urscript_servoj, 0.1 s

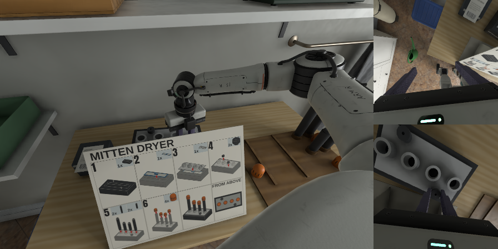R joints 91 48 -103 94 -91 78 54, 489 -256 93, 0 0 -100, -12 -99 0, 30. L joints 115 60 -96 117 108 -98 69, 381 259 275, 0 0 -100, 20 -98 0, 128. Torso joints 394. Base. Head -32 42. Camera 141 -45 569, 63 -39 -67, -53 -85 0
servoj([1.5808, 0.8305, -1.7920, 1.6493, -1.5820, 1.3557, 0.9409]) # right
rq_move(195) # right
servoj([2.0019, 1.0493, -1.6824, 2.0487, 1.8830, -1.7068, 1.2075]) # left
rq_move(0) # left
set_torso([0.394])
set_base([0.000, 0.000, 0.0000])
set_head([-0.5588, 0.7339])

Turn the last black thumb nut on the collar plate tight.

servoj([1.5878, 0.8298, -1.8021, 1.6527, -1.5785, 1.3509, 1.3890]) # right
rq_move(253) # right
set_base([0.000, 0.000, 0.0001])
